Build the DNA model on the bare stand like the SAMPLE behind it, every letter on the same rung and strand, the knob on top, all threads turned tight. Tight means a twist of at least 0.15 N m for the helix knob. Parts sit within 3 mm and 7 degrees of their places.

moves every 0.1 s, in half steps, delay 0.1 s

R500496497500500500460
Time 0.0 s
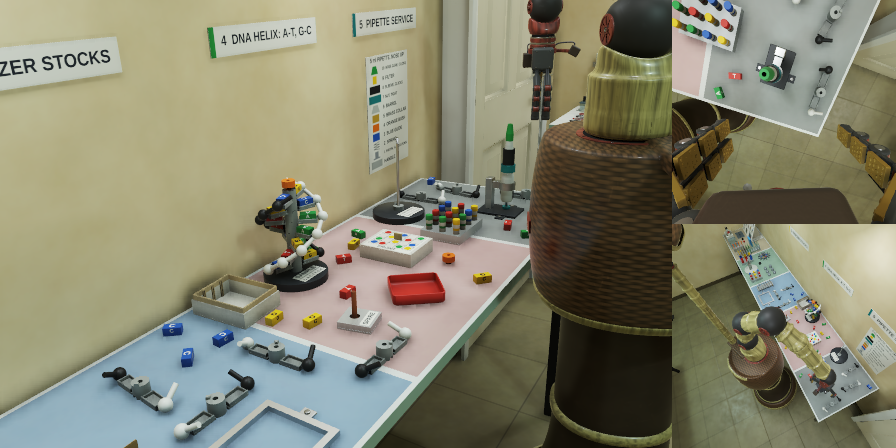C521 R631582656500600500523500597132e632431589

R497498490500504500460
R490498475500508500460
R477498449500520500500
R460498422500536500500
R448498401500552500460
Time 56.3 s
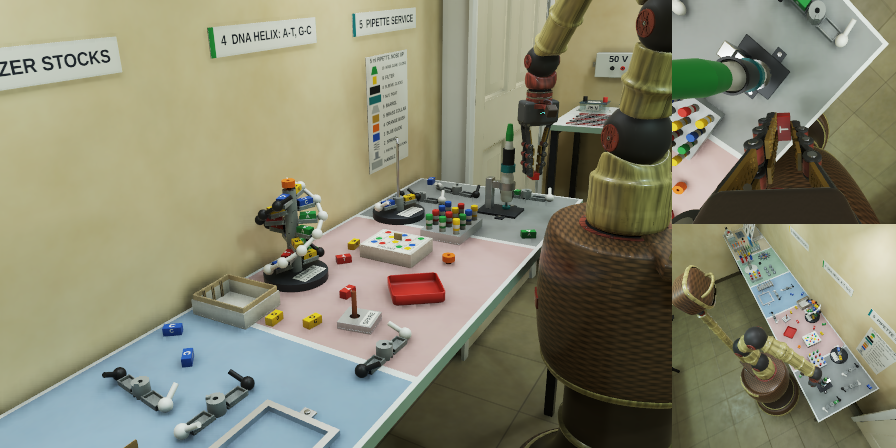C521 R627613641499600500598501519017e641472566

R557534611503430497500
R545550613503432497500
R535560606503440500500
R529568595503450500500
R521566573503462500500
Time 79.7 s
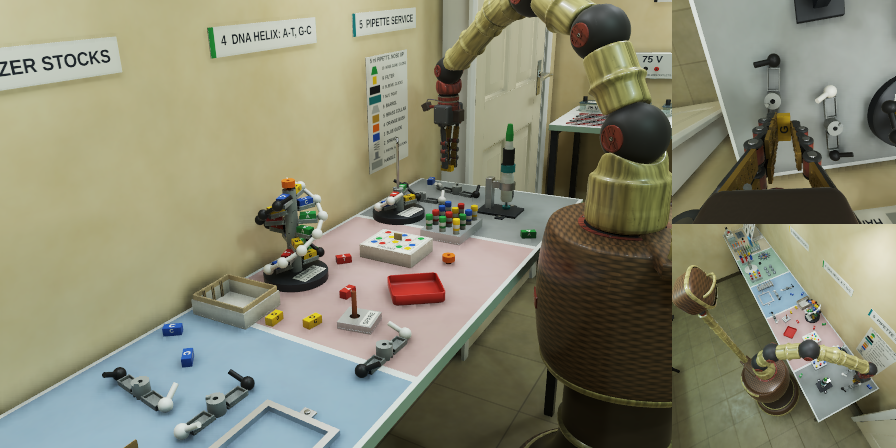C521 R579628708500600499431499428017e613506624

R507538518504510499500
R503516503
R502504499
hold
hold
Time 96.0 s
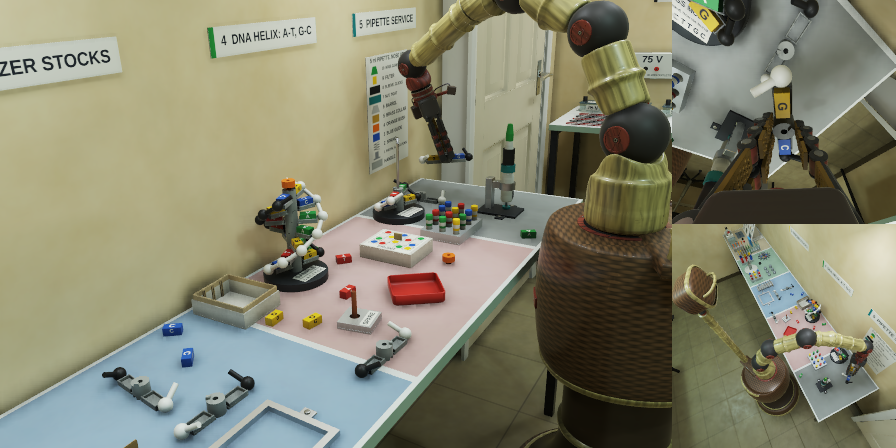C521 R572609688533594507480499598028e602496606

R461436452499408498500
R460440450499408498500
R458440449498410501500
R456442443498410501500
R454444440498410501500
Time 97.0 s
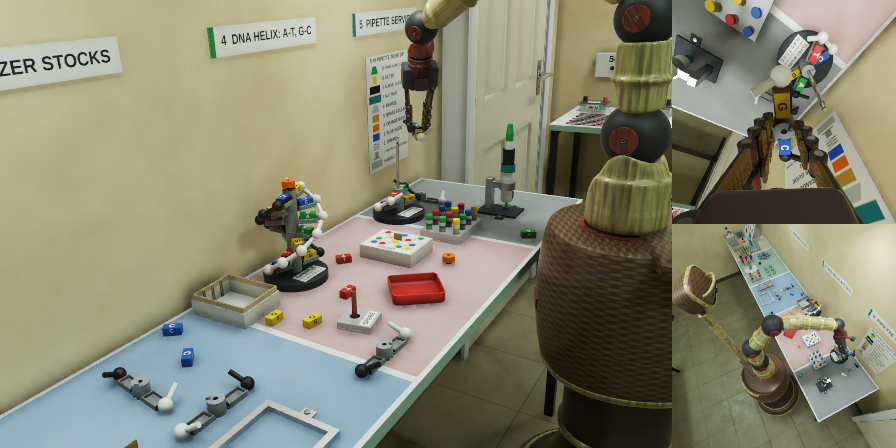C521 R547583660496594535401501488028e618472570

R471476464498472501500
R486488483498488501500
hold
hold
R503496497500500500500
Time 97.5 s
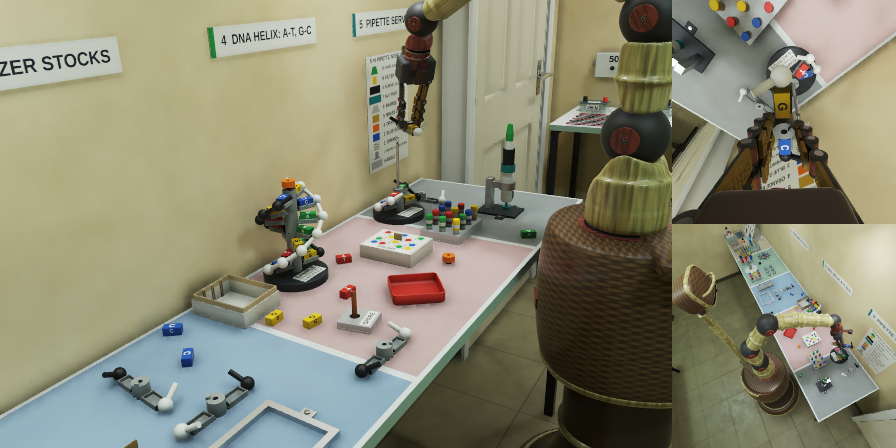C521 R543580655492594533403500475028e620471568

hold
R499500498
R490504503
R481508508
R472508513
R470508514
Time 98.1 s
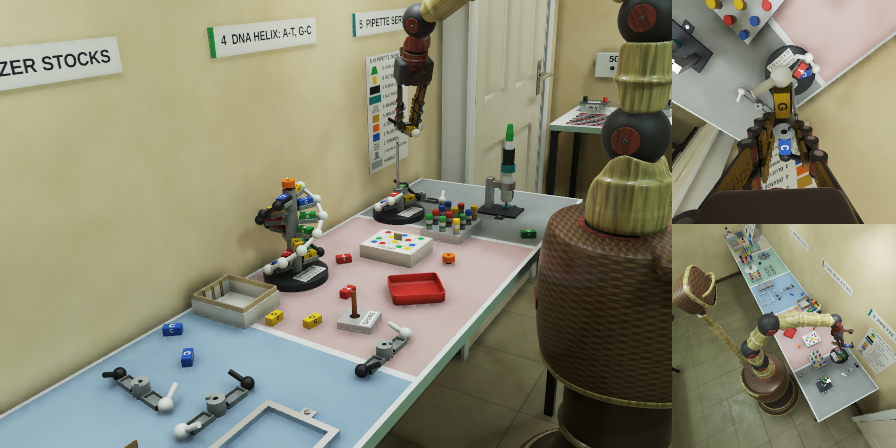C521 R541581656492594533403500475028e618472569

R475506510501502502500
R487508506
R496506501
R502510499
R503510497
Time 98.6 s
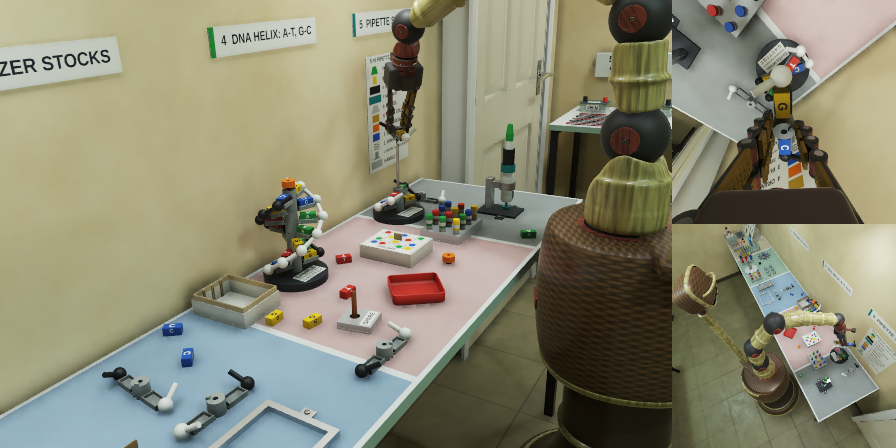C521 R536585659492594534403500476028e613474573

R502510496
hold
R500498497
hold
hold
R502506499
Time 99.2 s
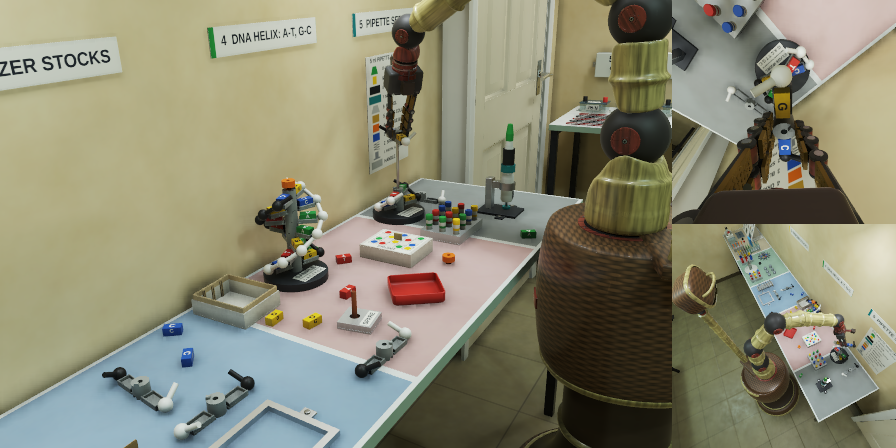C521 R536587659492594534403500476028e612474573

R502520499
R503548497
R502568499
R502588499
R502594499
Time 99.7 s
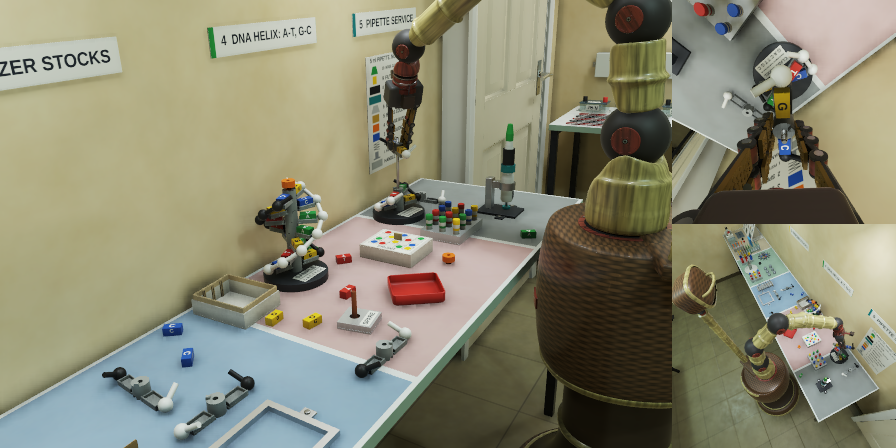C521 R536598659492594533403500476028e609477576

R502592499
R502582499
R502560499
R502538499
R502518499
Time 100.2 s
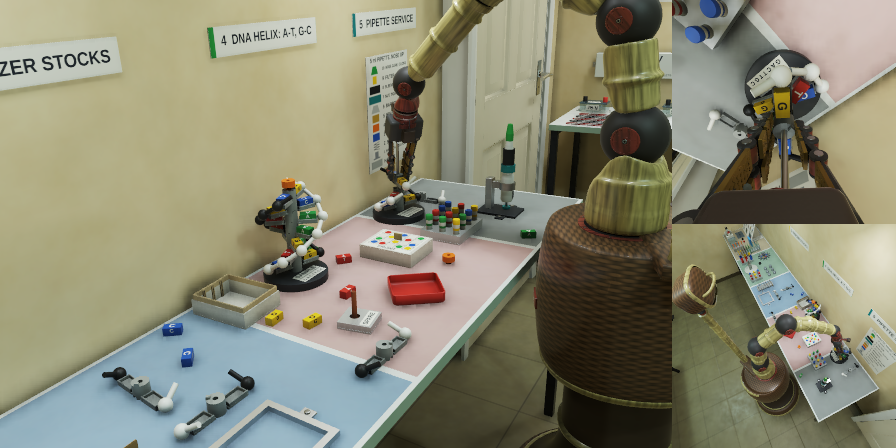C521 R536619659492594534403500476028e602485582

R502510499
R502506499
R502506499
hold
hold
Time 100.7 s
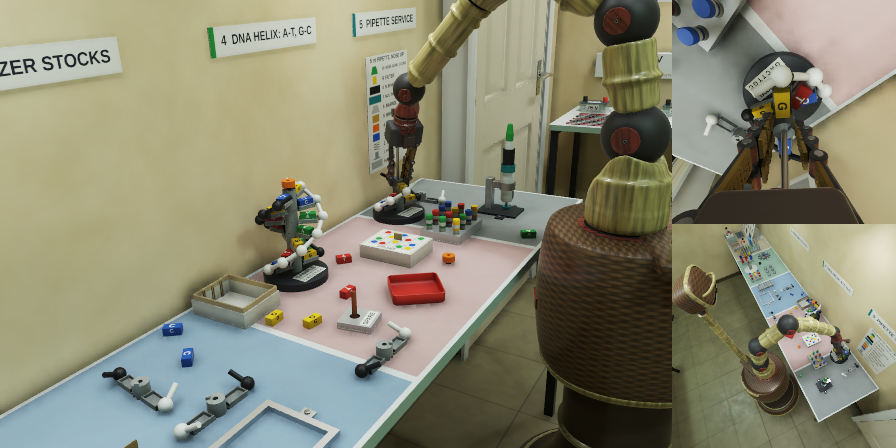C521 R536622659492594533403500476028e601487584

R502496499
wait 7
R502496499500500500516
hold
hold
hold
hold
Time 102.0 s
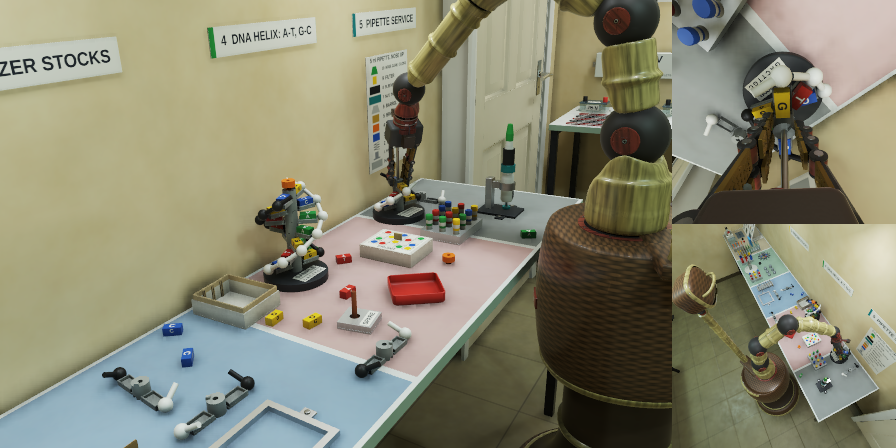C521 R536622659492594533403500476028e601486584

hold
hold
hold
R502494496
R502482490
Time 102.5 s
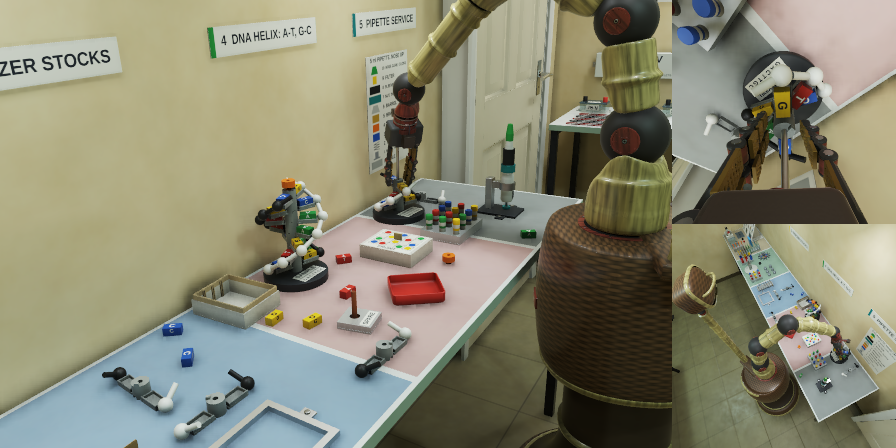C521 R536622659492594533403500476044e601486584

R505464483
R504432471500506500500
R505414452499514498500
R491426417493530498500
R480454387488544494500
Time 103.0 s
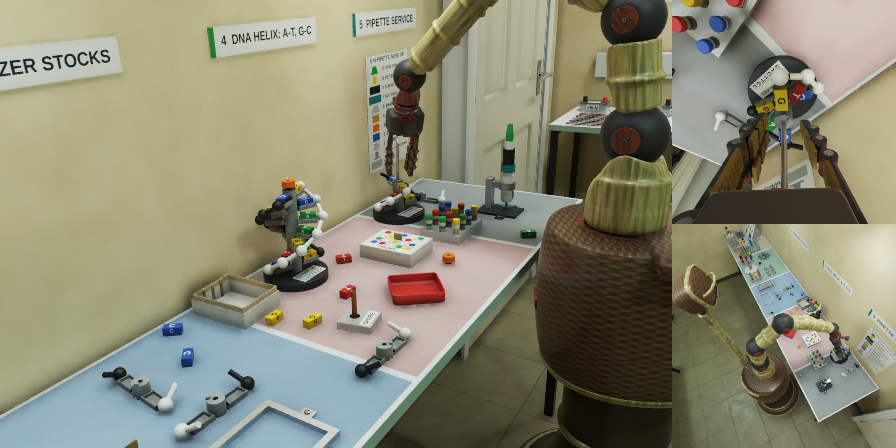C521 R536609652494594534402500482044e606479575

R469478370483556495500
R466490370483562495500
R463504373480568498500
R456514379480570501500
R446526386480572504500
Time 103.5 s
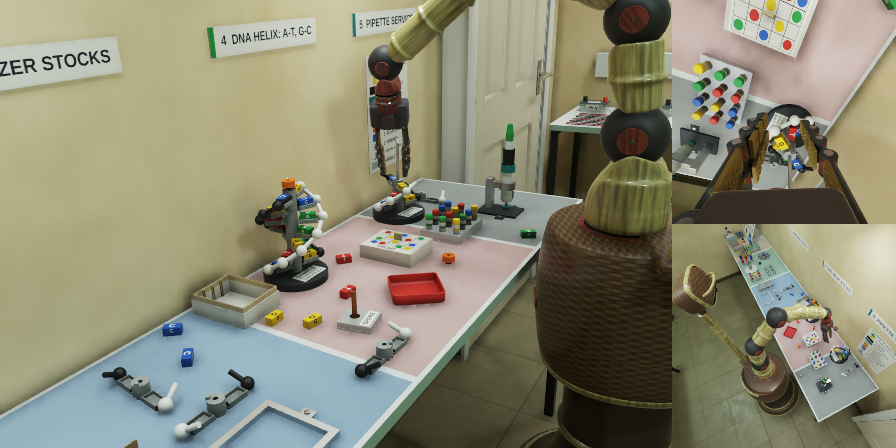C521 R529605625509597522403503526044e601479568

R437538394479572506500
R429550403479572509500
R425560411480570511500
R423568418483566511500
R423572424486562511500
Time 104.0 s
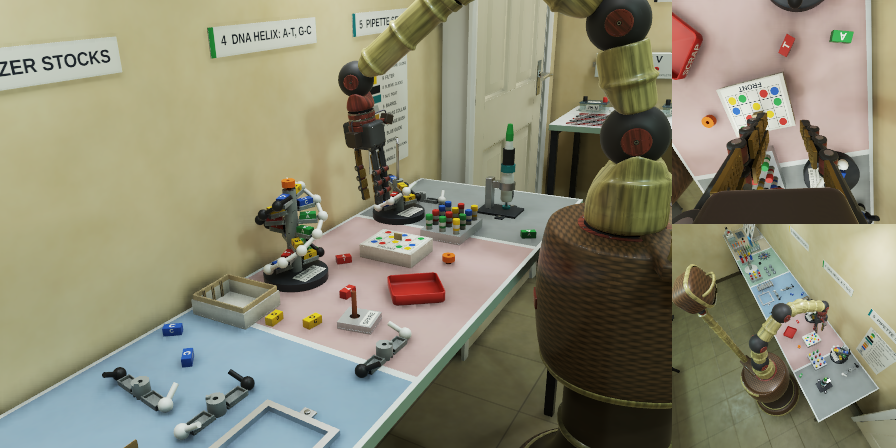C521 R513615600510599500435507576044e587486568

R427576433489554512500
R440574443492544512500
R461562462495530509500
R481542480495518507500
R494520492
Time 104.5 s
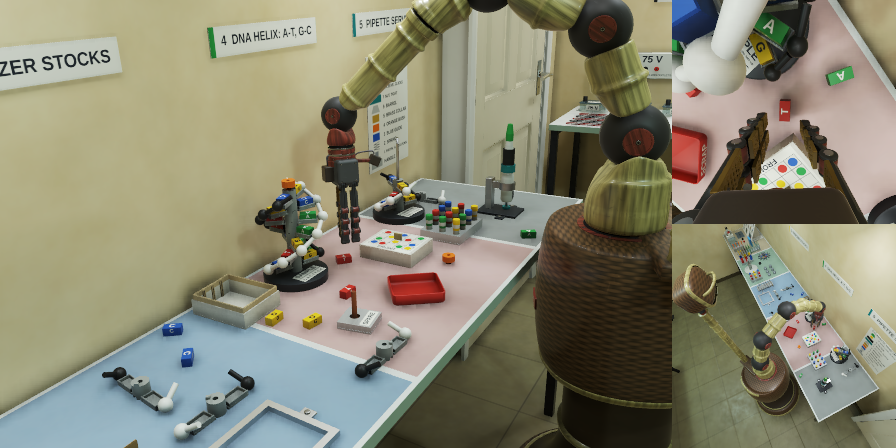C521 R497633584501600490471510595044e575497567

hold
hold
hold
hold
hold
R503500503
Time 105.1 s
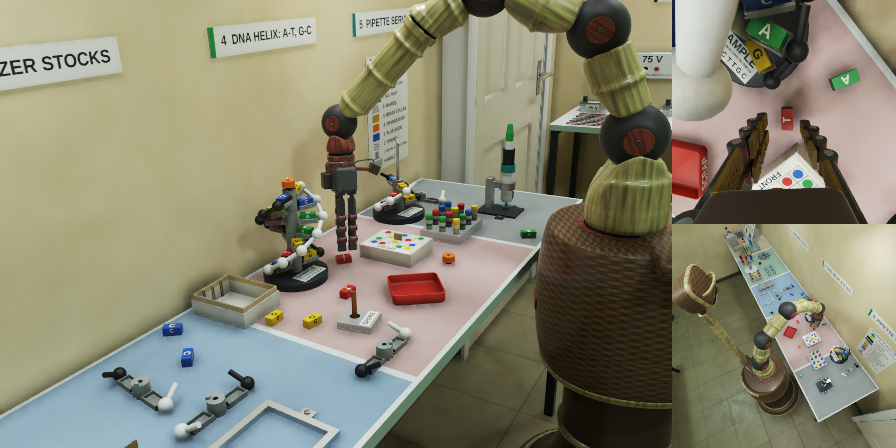C521 R496636583499599489474511596044e574498567

R501500504
hold
R501496502
hold
hold
R503508500501502502488
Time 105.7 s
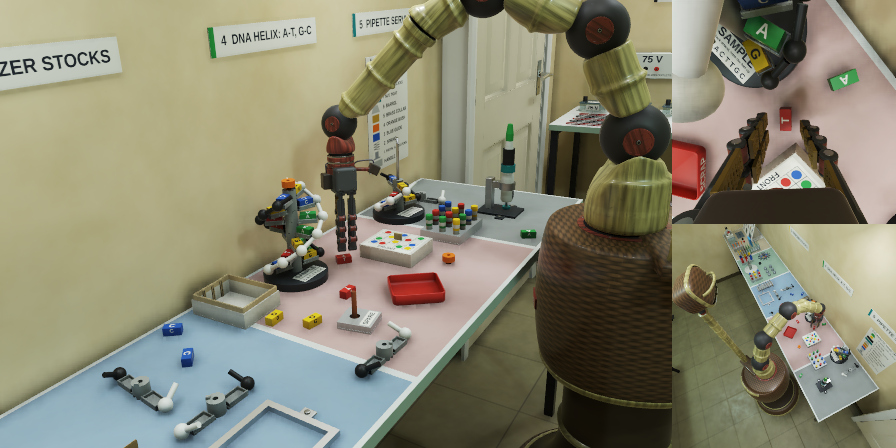C521 R496636584499599489474511596044e574499567

R503520500501504502500
R503528500
R501524502500502500500
R501518502
R503514500
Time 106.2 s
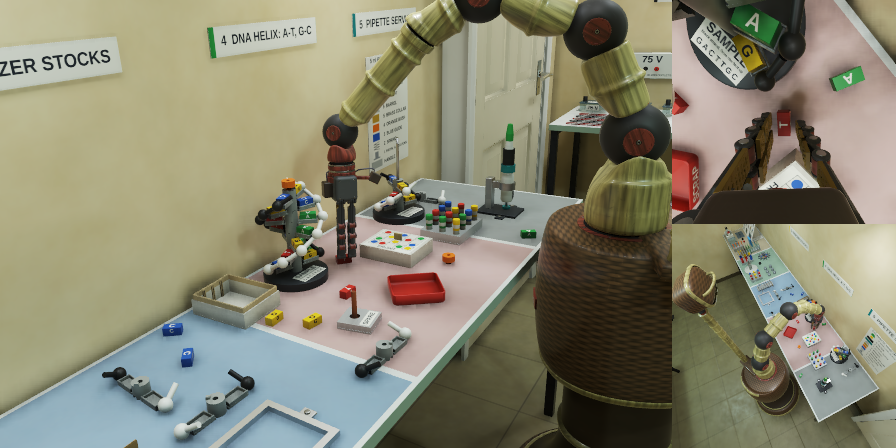C521 R496642584498599489476510597032e571502568

hold
hold
R503496500
hold
hold
R503498500500500500480
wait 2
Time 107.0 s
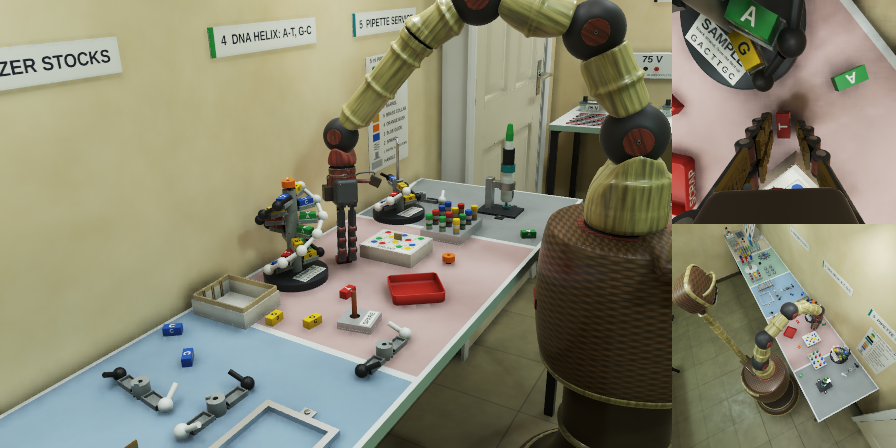C521 R496643584498599489476510597032e571502568

R501496502
hold
hold
hold
hold
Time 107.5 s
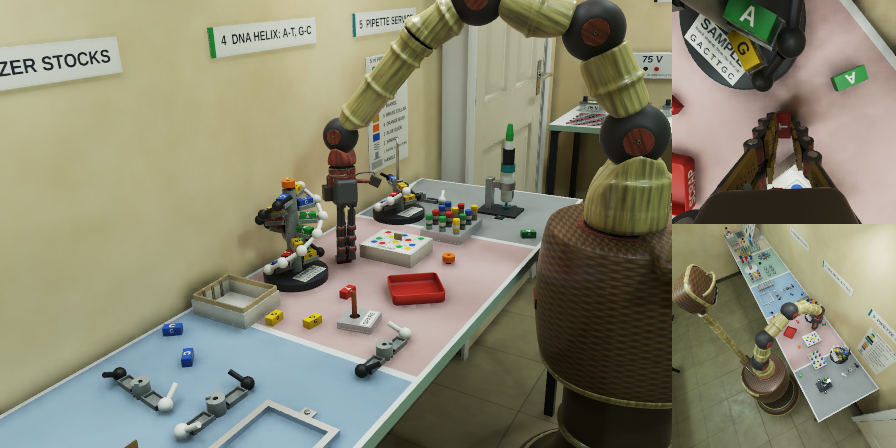C521 R496643584498599489476510597018e571502568

R503488500500500500493
R503476500500500500504
R505450503500502500500
R513422513500506500500
R528408534500510500500
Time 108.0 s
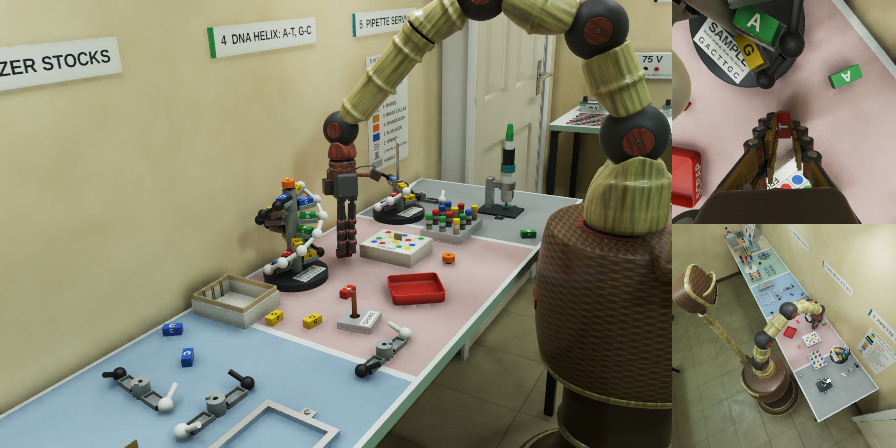C521 R497638584498599489477510597017e573500568

R553418562500514500500
R574436584499516498500
R583446595499518498500
R582452598500520500500
R584458597502522499500
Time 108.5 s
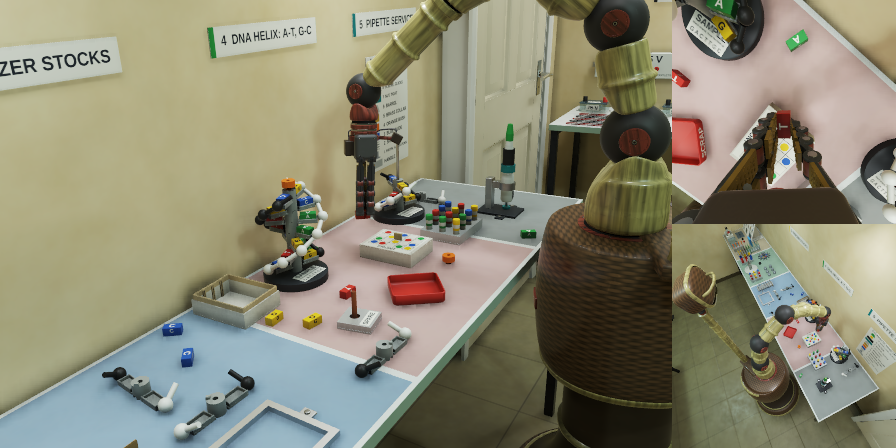C521 R511620602496599489490511599017e588488572

R584458597500522497500
R584458597500522497500
R584460597502524499500
R584460597502524499500
R582460598502524499500
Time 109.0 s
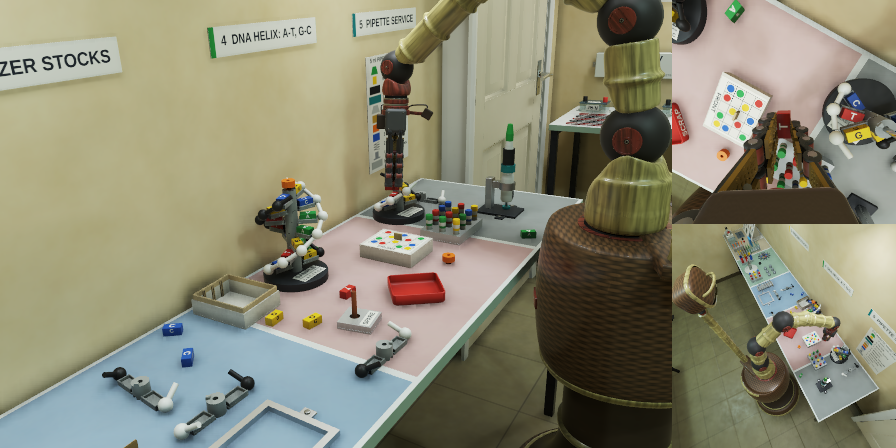C521 R534609628494599490511511599017e605481579

R579464601502524499500
R575472604502526499500
R570480611502526499500
R558496615500524497500
R544512621500522497500
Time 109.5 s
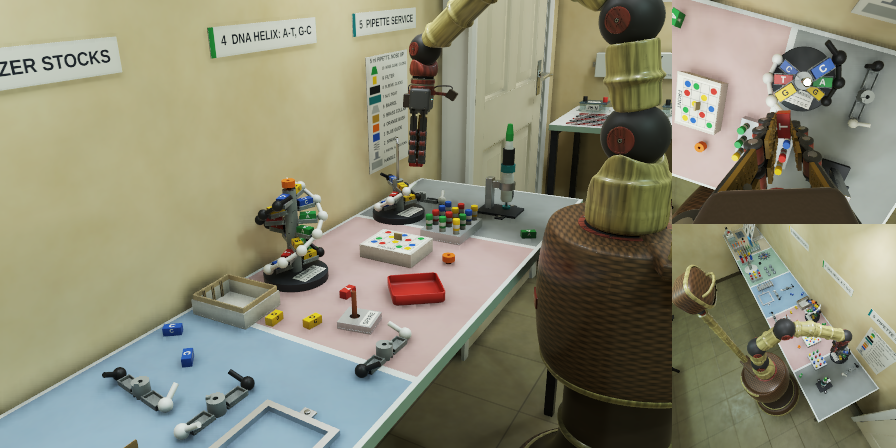C521 R550604652492599491530511595017e611480586

R526534621502522499500
R508550617503522500500
R493566609503520500500
R484576604503518500500
R479582595503516500500
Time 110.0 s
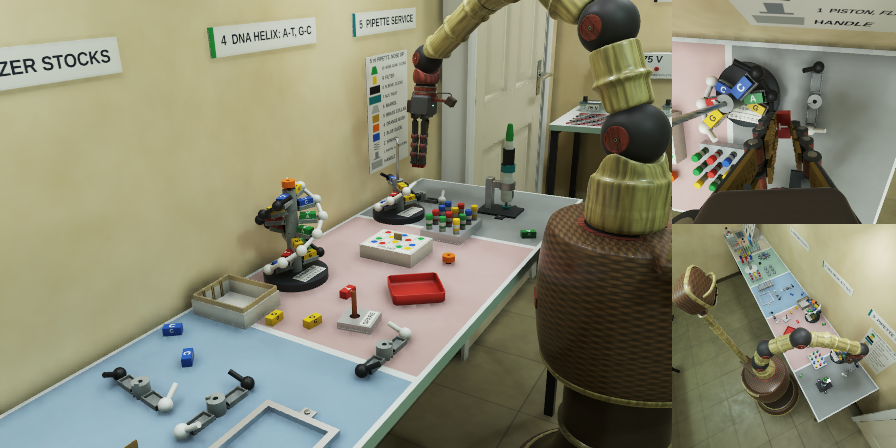C521 R553617684491599492548512587017e606496610

R479582582503514500500
R486572558503510500500
R491554533504508502500
R496528514504504502500
R498510501
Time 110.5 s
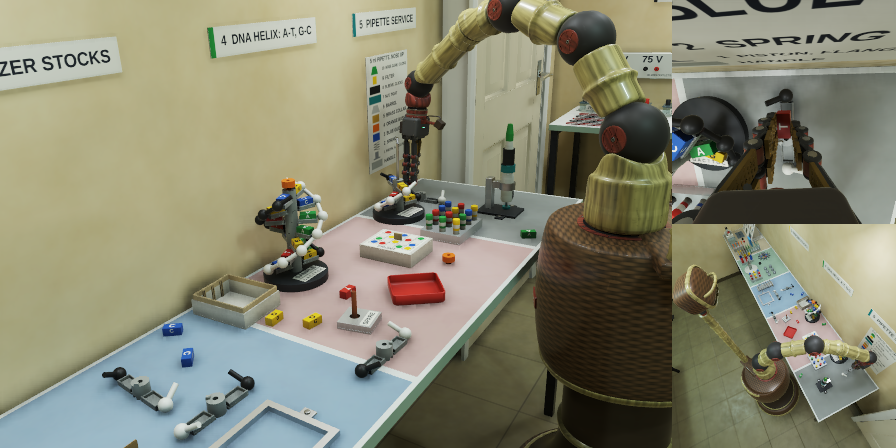C521 R550633697490599493555511583017e601511622

R500500497
hold
hold
hold
hold
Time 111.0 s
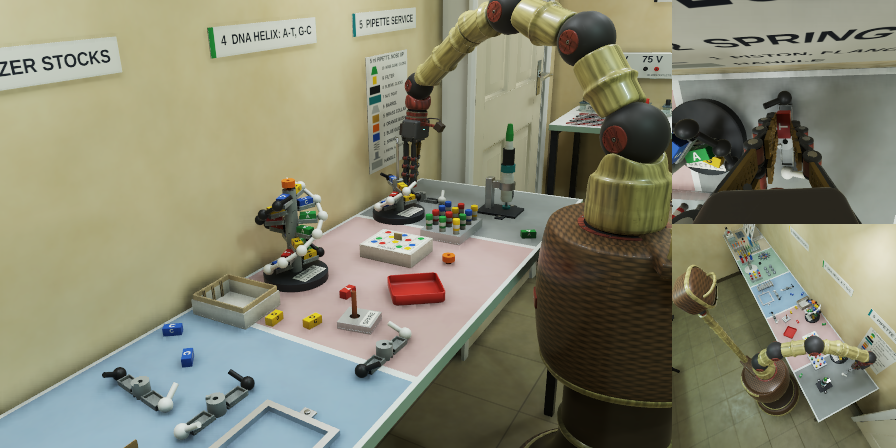C521 R550634697490599494555511583017e601511622

R501494494
hold
hold
hold
R502510499500502497500
R503524497
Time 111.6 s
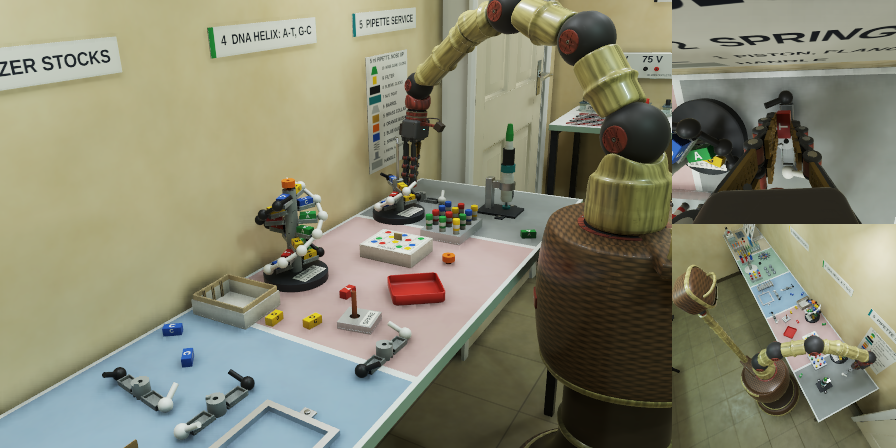C521 R550634697491599494556510582017e601511622

R502534496
R500530497
R500522497
R502514496
R503508497
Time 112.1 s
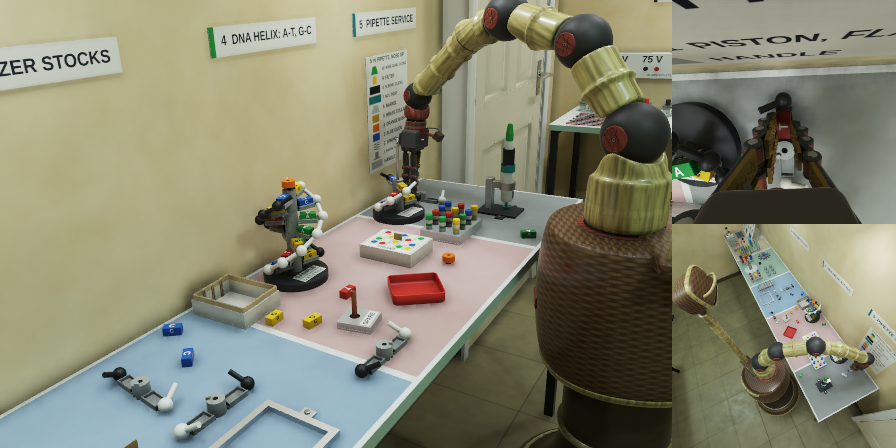C521 R550641697492599494556510582017e600515624

R503506497
hold
hold
R503496497
R502488496
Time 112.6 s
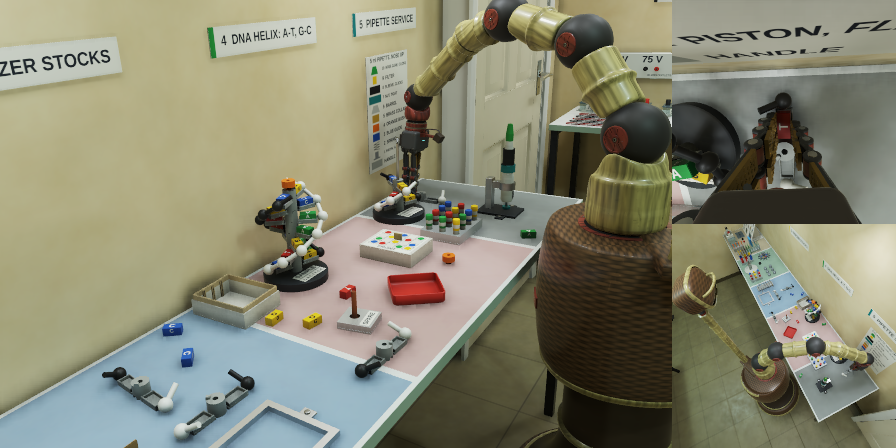C521 R550642697492599494556510582017e599516624

hold
R502492496502498499500
R502504496
R502508499
R502508499
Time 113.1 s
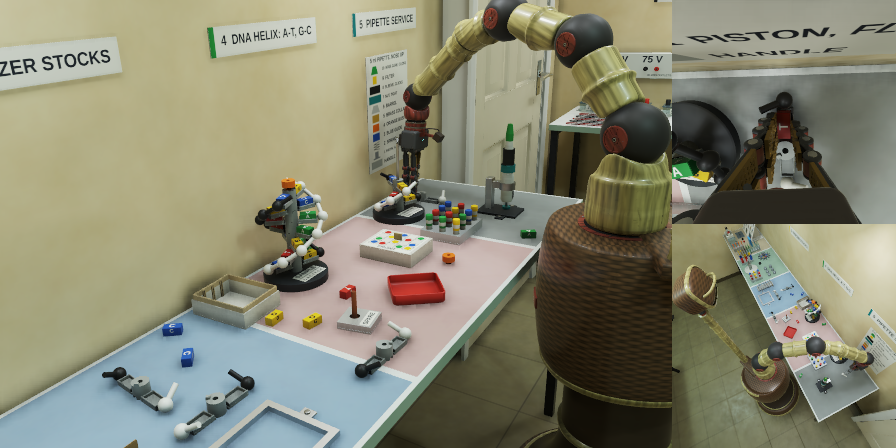C521 R550642697493600494556509583017e599515624

R502506499
hold
hold
hold
R502496499
hold
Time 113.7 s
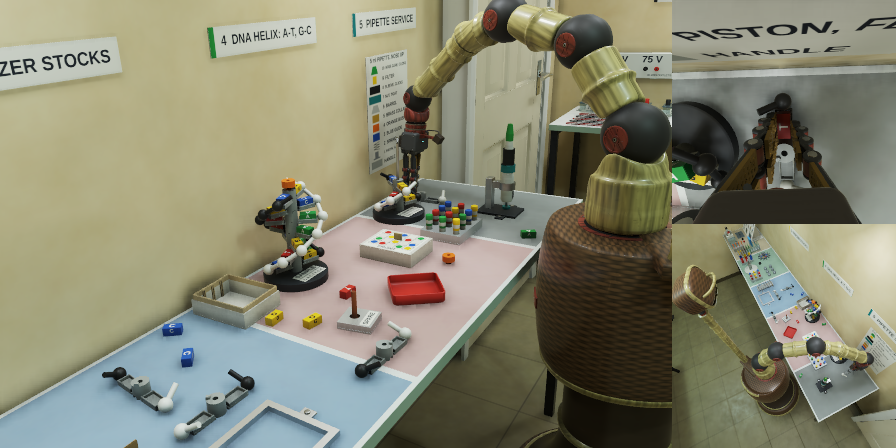C521 R550642697492600494556509583017e599516624

hold
hold
hold
R500498497500500500510
hold
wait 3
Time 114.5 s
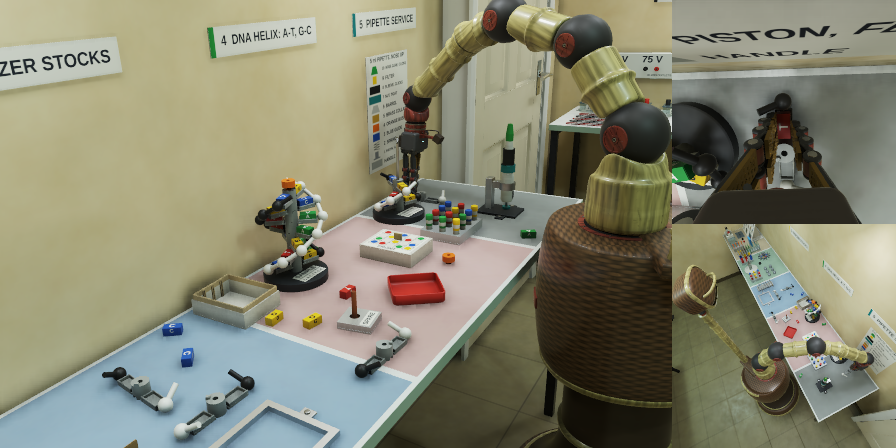C521 R550642697492600494556509583017e599516624

hold
hold
hold
R503492497
R505482496
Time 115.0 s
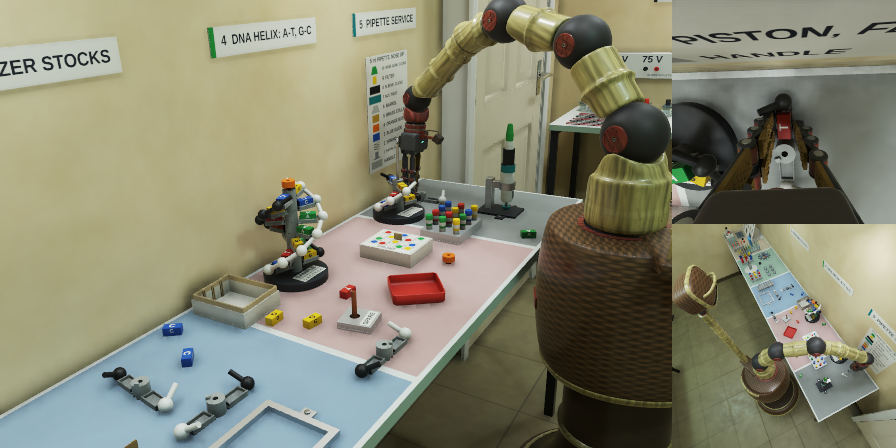C521 R549643697493600494556509583028e599516624

R508466494
R508434491
R513410481500498500500
R530400458502492499500
R552412427500488497500
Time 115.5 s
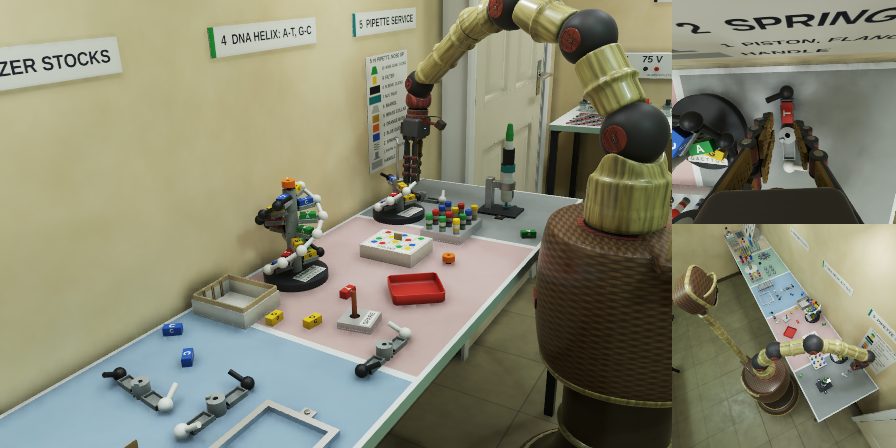C521 R553627693493600495554509584028e603505617

R565428409500486497500
R570444402500486497500
R574464398500484497500
R576478394500482497500
R579492392500480497500
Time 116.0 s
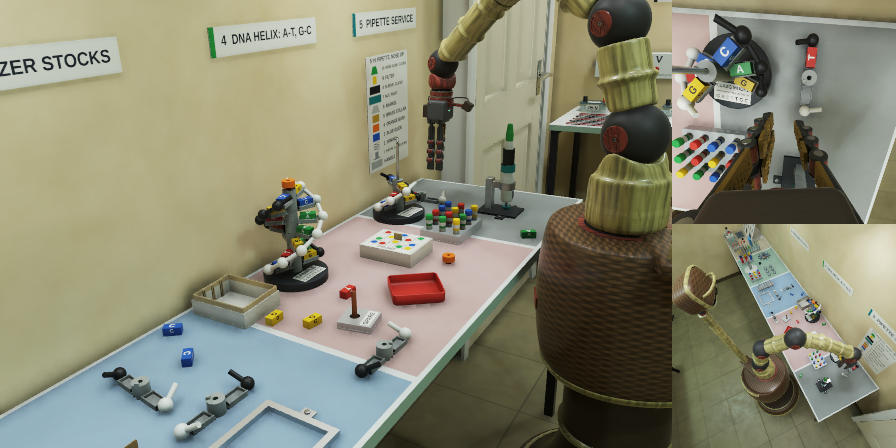C521 R568615672494600496544506590028e613488601

R579498392502480496500
R579506392502480496500
R578510393502480496500
R579516392501480494500
R578516393502480496500
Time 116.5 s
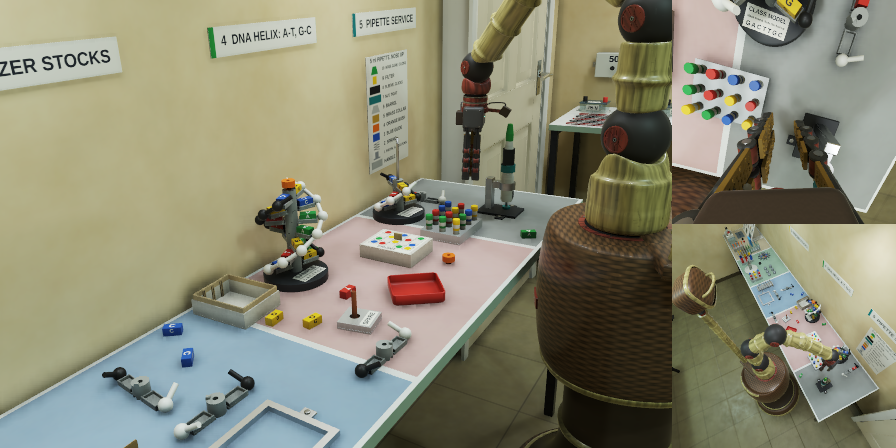C521 R587617646497600498528503596028e625477581

R578520393500480497500
R576522394500482497500
R575530395500484497500
R571538401502484499500
R561552414502486499500
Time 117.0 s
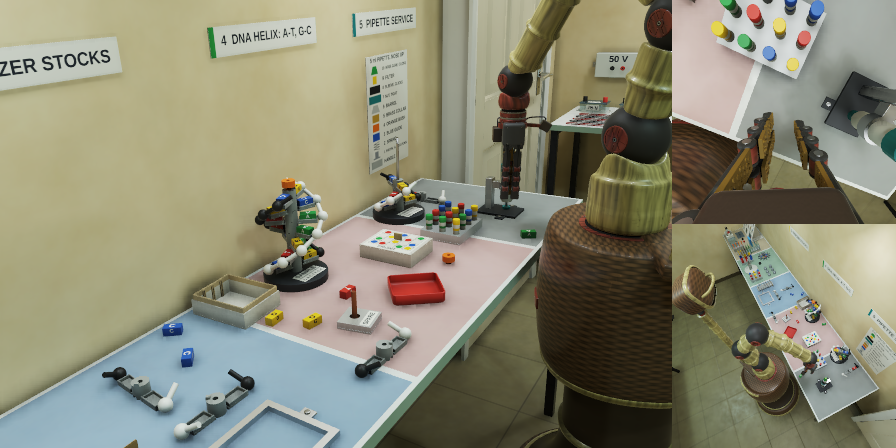C521 R606623620499600499513501599028e635473563

R548558432500490497500
R530552460500494497500
R513536484
R505518496
hold
